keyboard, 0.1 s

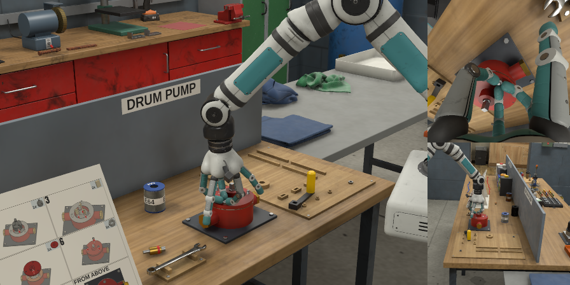R 25 696 1427, 8 100 4, -70 3 71, 8, tips 0 -12 133, 99 -32 140, 8 10 133, -7 10 133, -96 -31 142. Base. Camera 1613, 0 35 94, 100 1 0

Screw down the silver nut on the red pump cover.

> x8 thumb 0 -3 3 index -1 0 1 middle 2 2 3 ring -2 2 3 little -2 -1 -1
